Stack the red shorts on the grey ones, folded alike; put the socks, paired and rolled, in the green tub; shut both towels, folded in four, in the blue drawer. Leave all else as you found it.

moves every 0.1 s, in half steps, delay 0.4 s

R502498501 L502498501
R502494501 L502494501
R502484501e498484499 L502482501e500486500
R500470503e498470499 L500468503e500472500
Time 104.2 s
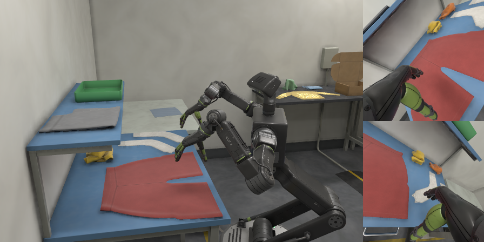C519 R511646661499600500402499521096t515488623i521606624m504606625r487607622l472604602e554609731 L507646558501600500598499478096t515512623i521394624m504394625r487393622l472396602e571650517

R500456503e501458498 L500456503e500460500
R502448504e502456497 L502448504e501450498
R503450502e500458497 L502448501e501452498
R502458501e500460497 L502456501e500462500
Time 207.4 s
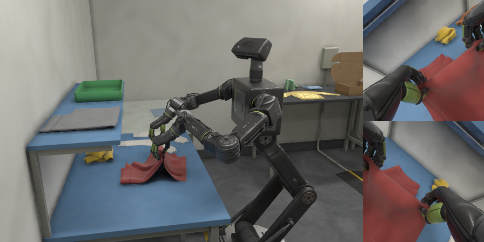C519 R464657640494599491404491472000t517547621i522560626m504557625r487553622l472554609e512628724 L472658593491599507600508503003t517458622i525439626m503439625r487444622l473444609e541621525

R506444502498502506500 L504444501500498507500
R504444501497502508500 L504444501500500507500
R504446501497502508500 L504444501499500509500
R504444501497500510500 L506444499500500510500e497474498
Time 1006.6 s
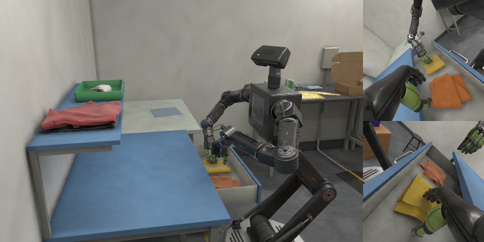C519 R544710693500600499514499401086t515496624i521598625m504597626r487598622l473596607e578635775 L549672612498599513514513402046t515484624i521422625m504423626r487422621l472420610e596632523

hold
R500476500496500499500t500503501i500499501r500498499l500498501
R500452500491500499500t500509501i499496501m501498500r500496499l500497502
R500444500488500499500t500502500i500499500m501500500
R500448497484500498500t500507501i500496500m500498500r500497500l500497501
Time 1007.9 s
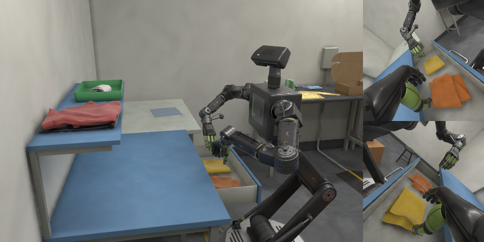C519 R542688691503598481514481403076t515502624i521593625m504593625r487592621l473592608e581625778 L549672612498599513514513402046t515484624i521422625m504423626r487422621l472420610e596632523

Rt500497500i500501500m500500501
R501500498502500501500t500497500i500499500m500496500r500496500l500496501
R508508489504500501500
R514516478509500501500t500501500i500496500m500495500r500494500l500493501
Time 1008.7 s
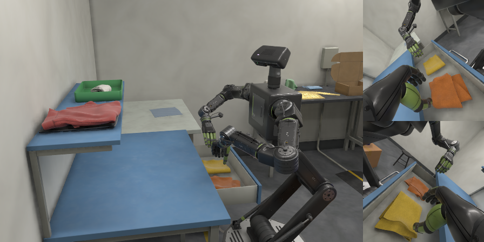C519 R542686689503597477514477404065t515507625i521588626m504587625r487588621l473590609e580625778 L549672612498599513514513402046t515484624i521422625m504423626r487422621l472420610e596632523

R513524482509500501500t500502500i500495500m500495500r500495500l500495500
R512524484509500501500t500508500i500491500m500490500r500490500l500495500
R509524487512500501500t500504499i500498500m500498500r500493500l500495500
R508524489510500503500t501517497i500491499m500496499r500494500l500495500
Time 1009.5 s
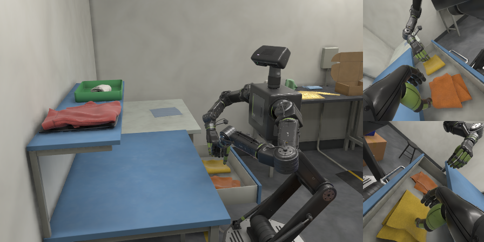C519 R547696681502600492514492401038t515520625i521574626m504573626r487573621l473576609e575636773 L549672612498599513514513402046t515484624i521422625m504423626r487422621l472420610e596632523

R505530496504500501500t501519494i500490497m500495498
R504530495504500501500t500505499i500497500m500499500
R501524498t501515495i500492498m500496499
R502514501t499491503i500504502m500499501
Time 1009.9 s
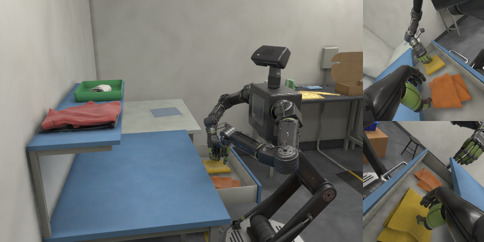C519 R548703679500600497515497401028t515526625i521568626m504569625r487568621l472570609e573640770 L549672612498599513514514402046t515484624i521422625m504423626r487422621l472420610e596632523

R502510501t500503500i500498500m500498500
R500510500t499486504i500508502m500503501r500503500l500503500
R500506503t500491502
Rt500488501i500508500m500505500r500505500l500505500
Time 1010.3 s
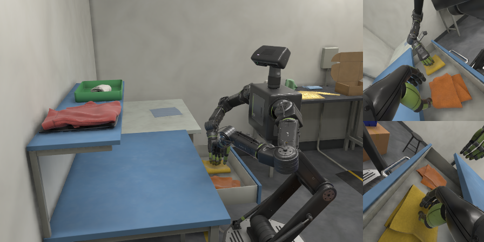C519 R548709678500600500514500401012t516537622i521562624m504567625r487566621l472568609e573644768 L549672612498599513514514402046t515484624i521422625m504423626r487422621l472420610e596632523

R501498506i500505500m500503500
R501498506t500495500i500504500m500503500r500504500l500503500
R500498507t500496500i500504500m500503500r500503500l500503500
Rt500494500i500505500m500505500r500505500l500505500
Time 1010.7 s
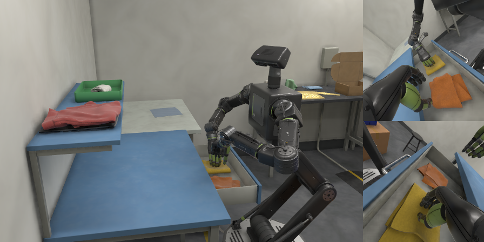C519 R548711679500600500514500401021t515530624i521565625m504567625r487568621l472570609e573645768 L549672612498599513514514402046t515484624i521422625m504423626r487422621l472420610e596632523

R499500504
R501500506t500495500i500505500m500505500r500505500l500505500
R500498507t500496500m500504500
R500498507t500495500i500505500m500505500r500505500l500505500
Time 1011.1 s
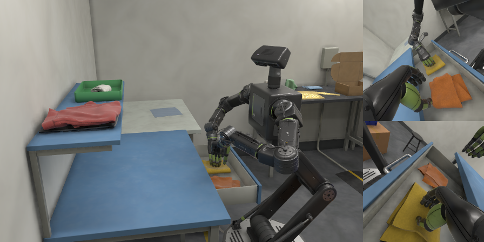C519 R548711680500600500514500401033t515523624i521571625m504571625r487572621l472574609e574644769 L549672612498599513514514402046t515484624i521422625m504423626r487422621l472420610e596632523

hold
R501500506t500495500i500505500m500505500r500505500l500505500
R500498507
R500498507t500495500i500505500m500505500r500505500l500504500
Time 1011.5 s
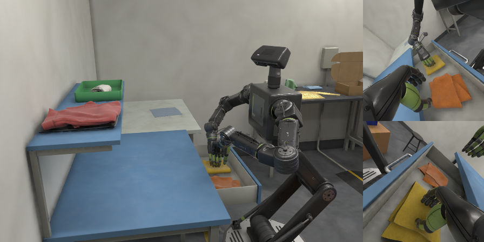C519 R548711681500600500514500401044t515517624i521577625m504577625r487577621l472579609e574643769 L549672612498599513514514402046t515484624i521422625m504423626r487422621l472420610e596632523

R499498504l500503500
R501500506498500499500t500495500i500505500m500505500r500504500l500503500
R501500506t500496500r500503500l501501500
R501498506t500495500i500504500m500505500r500504500l501501500
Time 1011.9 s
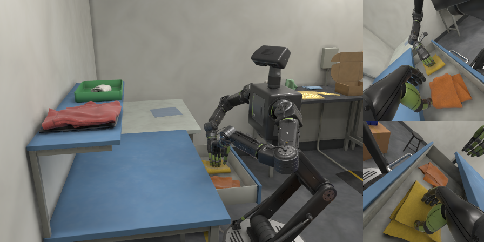C519 R548711682500600500514500401054t515512624i521582625m504582625r487583621l472585609e575642770 L549672612498599513514514402046t515484624i521422625m504423626r487422621l472420610e596632523

R498498506t500496500i500503500r500504500l500503499
R499498504t500495500i500505500m500505500r500505500l500505498
R501500506l500505498
R501500506t500495500i500505500m500505500r500504500l500505498
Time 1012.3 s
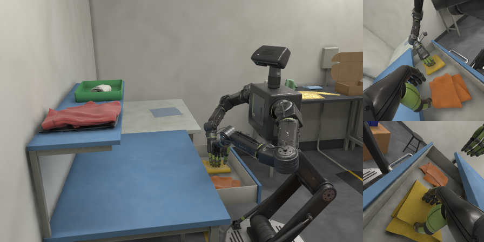C519 R548712683500600499514499401064t515507624i521587625m504587625r487587621l472589609e575641771 L549672612498599513514514402046t515484624i521422625m504423626r487422621l472420610e596632523

R500498507497500500500r500504500l500502499
R501498506t500495500i500505500m500505500r500505500l500503499
R501498506
R499498504t500497500i500503500m500503500r500503500l500503499
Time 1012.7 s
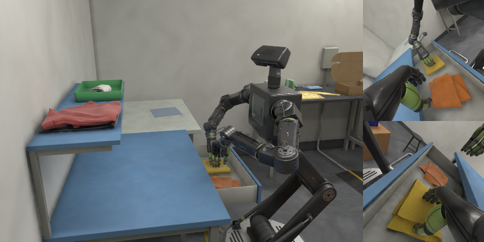C519 R548712685500600499514499401074t515502624i521592625m504592625r487592621l473593608e576641771 L549672612498599513514514402046t515484624i521422625m504423626r487422621l472420610e596632523

R499492504l500502499
R499484504
R500486503
hold
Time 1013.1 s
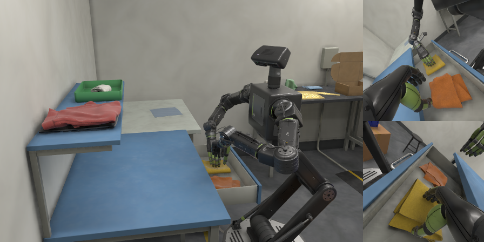C519 R547712686500600498514498401084t515498624i521596625m504596625r487597621l472597606e576640772 L549672612498599513514514402046t515484624i521422625m504423626r487422621l472420610e596632523

hold
R502490501t500499500i500501500m500501500r500501500
R500480503t501500500i500499500m500500501r501500500
R497468500493500500500i500499500m500500501
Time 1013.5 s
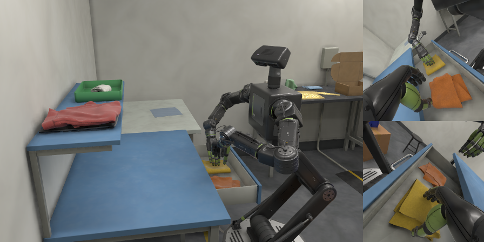C519 R547710687500600498514498401088t515495624i521598625m504598625r487599621l473598606e577638773 L549672612498599513514514402046t515484624i521422625m504423626r487422621l472420610e596632523

R497458498487500498500t500502500i500499500m500499500r500498500l499500500
R496454495485500497500t500507501i500498500m500498499
R495452496482500497500t500502500i500499500m500501499r500498500l500499500
R495454496482500497500t500507501i500496501m500499500
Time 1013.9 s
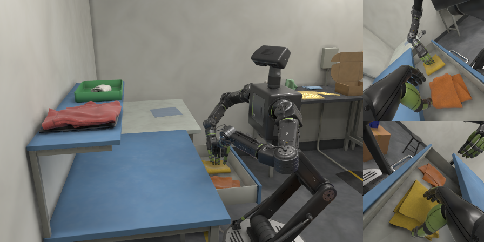C519 R547708687500600498514498401089t514495624i521599625m504598625r487599621l473598606e577637773 L549672612498599513514514402046t515484624i521422625m504423626r487422621l472420610e596632523

R497458498484500498500t500498500i500499500m500499500
R498472496
Ri500501499
hold
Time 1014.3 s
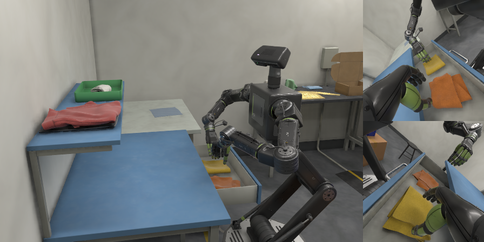C519 R546698686502599487514486402082t515499625i521596625m504597625r487597621l472596607e579632776 L549672612498599513514514402046t515484624i521422625m504423626r487422621l472420610e596632523

Ri500501500
hold
hold
R503500500
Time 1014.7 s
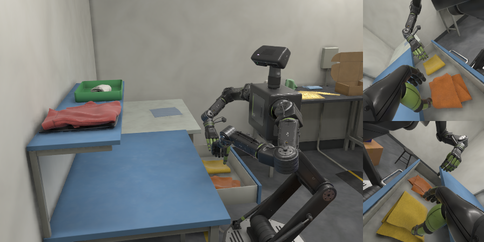C519 R546692685503598480514479403082t515498625i521595625m504596625r488597621l473594608e580629777 L549672612498599513514514402046t515484624i521422625m504423626r487422621l472420610e596632523

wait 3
R506500475500502500500 L495494479502500501500
R510500448502506501500m500499500r500499500l499503499 L488490459502500504500
R511500437503508502500t500505500i500497500m500498500 L486490451
R510500438503508502500t500499500i500499500m500499500 L486490451500502503500
R511502441502506504500t500506501i500496501m500498501e471536472 L486488451499502504500
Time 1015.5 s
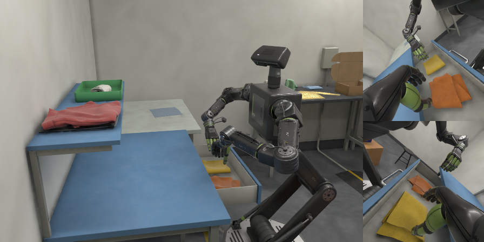C519 R546692685503598480514479403083t515498625i521596625m504596625r488597621l473594608e580630777 L549672612498599513514514402046t515484624i521422625m504423626r487422621l472420610e596632523

R509504443502506504500t500498499i500501500m500500501 L485488452501502506500
R511504444502506501500 L485490452
R510506445502508501500t500497499 L485490452500502503500
R510508445502508504500 L487488453499502504500
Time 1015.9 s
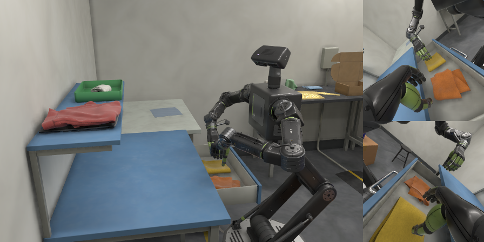C519 R548693673501598481510481402079t515500625i521594625m504595625r488596621l472596607e575638772 L546670603496599514513515402046t515484624i521422625m504423626r487422621l472420610e602628520

R510508445502508504500m500500499 L487488453499500504500
R511514444500508503500 L488488452499502504500
R512520442500508503500m500501499e508568441 L486490451500502503500
R511528447500508503500m500501500e527576438 L485490452500502503500
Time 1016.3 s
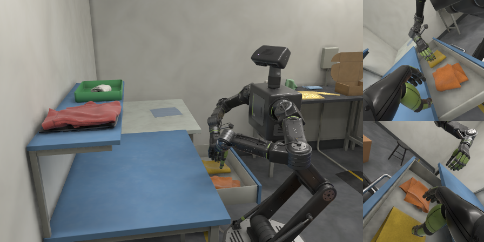C519 R549694661499599483505483402081t515499624i521595626m504595626r488596621l472596606e569647764 L542668592493599515511516402046t515484624i521422625m504423626r487422621l472420610e607625519

R508534454502508501500e540572440 L486490458499500504500
R506540467e546558454 L493492475500500503500
R507542480499504502500e544542470
R505528494e528522485
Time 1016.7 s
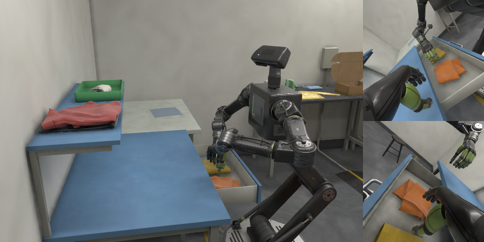C519 R551698648496599484499484401081t515498624i521595625m504595625r488596621l472596606e568660753 L539666581490598516510517402046t515484624i521422625m504423626r487422621l472420610e610623518

hold
hold
hold
hold
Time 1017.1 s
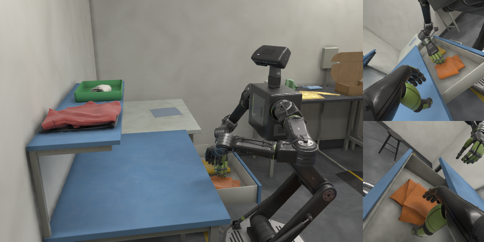C519 R553706640495599485495485401082t515498624i521595625m504596625r488596621l472596606e577673743 L537665575488598516509518402046t515484624i521422625m504423626r487422621l472420610e611622518

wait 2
R499498502 L499496504
hold
R500498503 L500498503
R500498503
hold
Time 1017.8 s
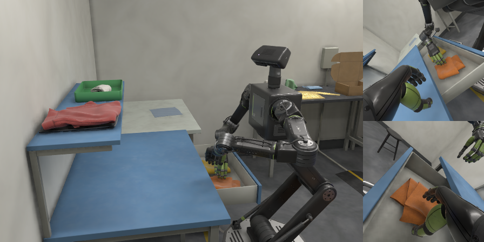C519 R553707640494599485494485401082t515498624i521595625m504596625r488596621l472596606e578674742 L537665575488598516509517402046t515484624i521422625m504423626r487422621l472420610e611622518

R500502503
R499508502501498498500e505504494
R499510502501496496500e507508490
R499512502502496494500e507510490
R499512502e504508491
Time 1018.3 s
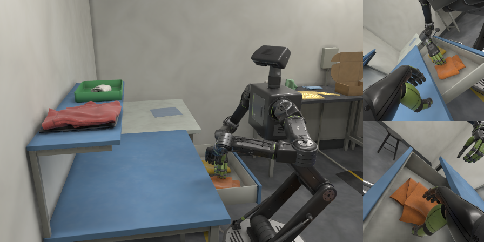C519 R553707640494599485494485401082t515498624i521595625m504596625r488596621l472596606e578674742 L537665575488598516509517402046t515484624i521422625m504423626r487422621l472420610e610622518

R499510502501498496500
R499508502501498496500
hold
hold
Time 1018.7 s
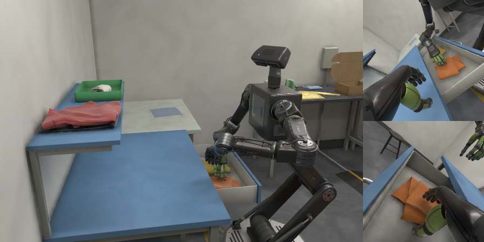C519 R552710640498599486496486401082t515498624i521595625m504596625r488596621l472596606e579675741 L537665575488598516509517402046t515484624i521422625m504423626r487422621l472420610e610622518

hold
R502502501i500499500m500499500r500499500
R500504500t500502500i500499500l500499500
R500506500t500501500
R502504501t500502500r500496500l500497501
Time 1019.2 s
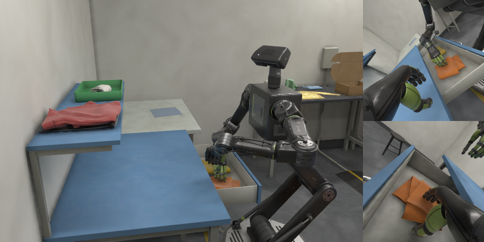C519 R552712640500599487497487401082t515498624i521595625m504596625r488596621l472596606e578675740 L537665575488598516509517402046t515484624i521422625m504423626r487422621l472420610e610622518

R502504501i500499500m500499500r500499500l500499501
R500504500t500503500i500497500m500496500r500497500l500498501
R501504498t500511501i500495501m500497500r500496500l500497501
R501502498499500502500t500504500i500496500m500495500l500497501
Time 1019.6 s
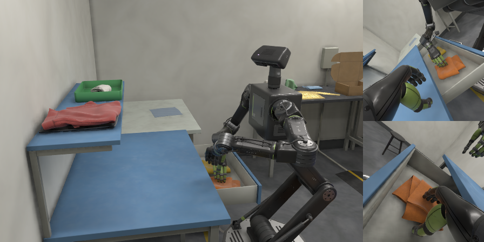C519 R552713639500599487497487401080t515500624i521594625m504595625r488595621l472595607e579676740 L537665575488598516509517402046t515484624i521422625m504423626r487422621l472420610e610622518

R500500497497500500500t500508500i500496500m500498500r500495500l500496501
R501498496t501519499i500489500m500494500l500497501
R501500496497500500500t500501500i500496500
R501500496t500511499i500493500m500495500r500495500l500495500
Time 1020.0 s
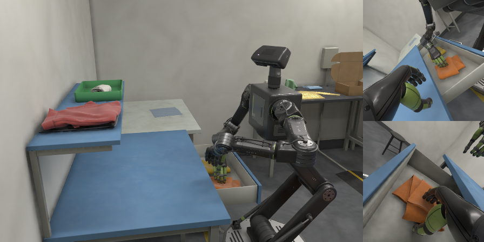C519 R552714639500599486497486401071t515506625i521591626m504592625r488591621l472592608e579676739 L537665575488598516509517402046t515484624i521422625m504423626r487422621l472420610e610622518

R501500498497500500500t501525494i500484498m500489499r500492500l500492500
R500500497496500499500t503538488i500478496m500486498
R500500497t503533488i500479496m500486498r500492500l500493500
R501500496497500500500t502516494m500490499r500492500l500493500
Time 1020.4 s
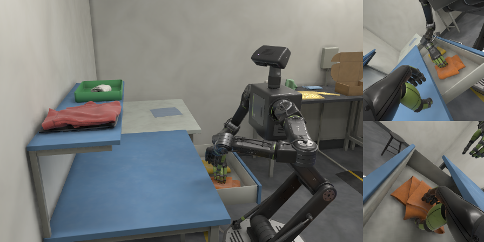C519 R552714637499599484497484401055t516516625i521584626m504587625r488587621l472589609e579676739 L537665575488598516509517402046t515484624i521422625m504423626r487422621l472420610e610622518

R501500496494500501500t500500501i500495499m500496500r499495500l500495500
R501500496t498485506i500501501m500500501r500498500l500499500
R501500498496500499500t498475507i500506502m500503502r500501500
R501498496494500501500t498478506i500504502m500501502r500499500l500499500
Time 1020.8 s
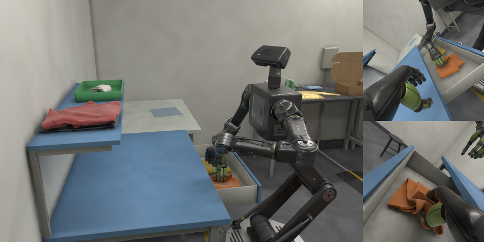C519 R552714636500598482497482402010t517546617i521568624m504573623r488577621l472579609e580677738 L537665575488598516509517402046t515484624i521422625m504423626r487422621l472420610e610622518

R501500496494500501500t499485502i500504501
R500500497496500499500t499498500i500499500m500497500r500496500l500496500
R500500497496500499500t500509498i500496499m500499499r500494500l500494500
R500500497494500501500t501519496i500492498m500497499
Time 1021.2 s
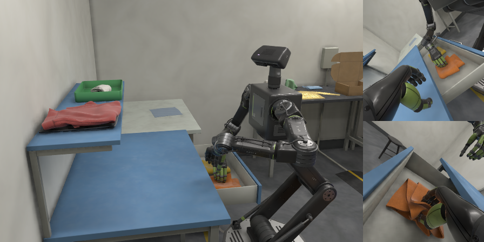C519 R552714635500598478497478402028t516529623i521571625m504573625r488574621l472576609e580677738 L537665575488598516509517402046t515484624i521422625m504423626r487422621l472420610e610622518

Rt503528492i499487497m500495498
Rt503525492i499487497m500495499
Rt501513496i500492498r500497500l500498500
Rt500504499i500495499m500498500r500496500l500497500
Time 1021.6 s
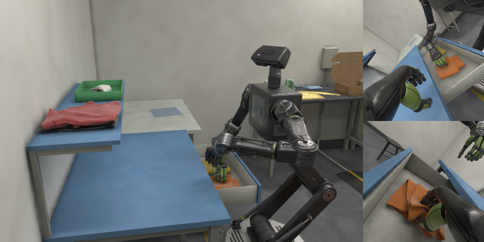C519 R552714634499597475497475403029t515526623i521570625m504570625r488569621l472571609e581677738 L537665575488598516509517402046t515484624i521422625m504423626r487422621l472420610e610622518

Rt500500501i500496500r500496500l500496500
Rt500498501i500497500m500499500
Rt500498501i500498500r500498500l500498500
Rt500498501m500499501r500497500l500498500
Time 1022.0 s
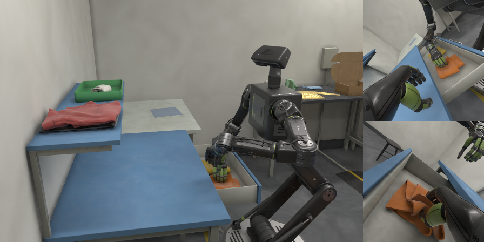C519 R552714633499596474497474404010t516541621i521565624m504567624r488567621l472569609e581677739 L537665575488598516509517402046t515484624i521422625m504423626r487422621l472420610e610622518

Rt499497501i500499500
hold
Rl500499500
Rt500499500
Ri500501500
Rt500499500
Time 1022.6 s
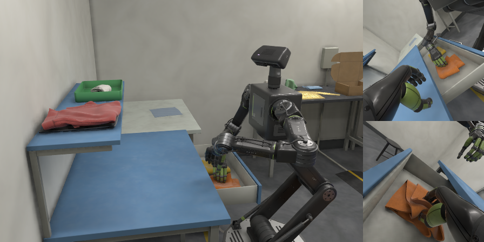C519 R552714633499596474497474404016t516534623i521565625m504566625r488562622l472564609e581677739 L537665575488598516509517402046t515484624i521422625m504423626r487422621l472420610e610622518

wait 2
R501498498t500499500
Rt500498501r500501500l500502500
R502496497t500501500i500499500r500499500l501500500
R502494497t501510497i500496499m500498499
R501494496t501518494i500492498m500495499
R500494497503500500500t501517494i500491498l500499500
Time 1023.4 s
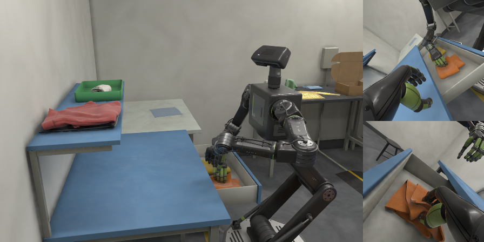C519 R552714633499597474497474404018t515532624i521565625m504566625r488562622l472563609e581677738 L537665575488598516509517402046t515484624i521422625m504423626r487422621l472420610e610622518

R500496500506500499500m500496499
R500496500506500499500t501513496m500496499r500499500l500499500
R500496500504500501500i499492498r500498500l500499500
R503496500504500501500m500495498
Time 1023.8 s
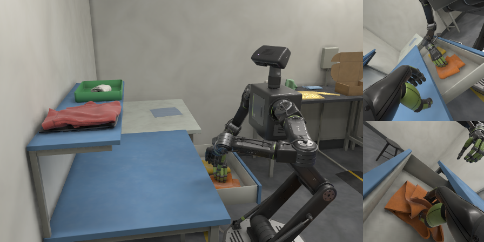C519 R552713632499597474497474403010t516538622i521563624m504564625r488561622l473563609e581678738 L537665575488598516509517402046t515484624i521422625m504423626r487422621l472420610e610622518

R503496500t501514495r500498500l500498500
R502496501i500491497m500494498r500498500
hold
hold
